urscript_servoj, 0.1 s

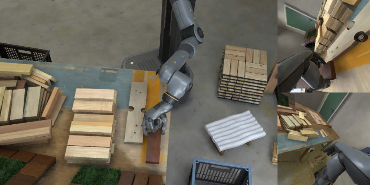R joints 89 39 -57 95 -118 94 -111, 538 52 1015, 0 0 -100, 100 0 0, 96, tips 17 -13 122, 29 106 124, 6 107 125, -18 107 121. L joints -8 49 43 78 55 -56 -56, 393 806 807, 13 49 -86, -99 9 -10, 28, tips 15 -17 123, 26 -77 125, 6 -45 64, -14 -43 56. Torso joints 546. Camera 699 1406 1853, -24 -60 -77, -93 37 0
servoj([1.5544, 0.6864, -0.9919, 1.6572, -2.0675, 1.6477, -1.9422]) # right
rq_move(0) # right
set_thumb([0.017, -0.013, 0.122]) # right
set_index([0.029, 0.106, 0.124]) # right
set_middle([0.006, 0.107, 0.125]) # right
set_ring([-0.018, 0.107, 0.121]) # right
servoj([-0.1330, 0.8601, 0.7450, 1.3568, 0.9631, -0.9839, -0.9836]) # left
rq_move(181) # left
set_thumb([0.015, -0.017, 0.123]) # left
set_index([0.026, -0.077, 0.125]) # left
set_middle([0.006, -0.045, 0.064]) # left
set_ring([-0.014, -0.043, 0.056]) # left
set_torso([0.546])

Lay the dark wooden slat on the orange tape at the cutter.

servoj([-0.1339, 0.8590, 0.7454, 1.3589, 0.9623, -0.9832, -0.9833]) # left
rq_move(222) # left
set_thumb([0.021, -0.052, 0.113]) # left
set_index([0.023, -0.043, 0.113]) # left
set_middle([0.006, -0.044, 0.064]) # left
set_ring([-0.013, -0.043, 0.056]) # left
